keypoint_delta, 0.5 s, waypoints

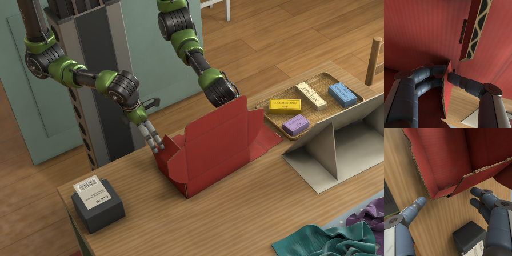R -203 1187 1215, 39 87 -30, 34 -44 -83, 85, tips 0 -52 145, 12 50 146, -12 50 147. L 55 1268 1252, -6 97 -25, 78 20 59, 0, tips 0 6 126, 12 -9 130, -12 -6 129. Base. Camera 1293, -5 68 73, 100 7 0

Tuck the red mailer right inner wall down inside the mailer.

R493519511511504487502468467t500492500i500509500m500507500 L498508501499500502499500502t500483487i500517490m500514492 B500500500
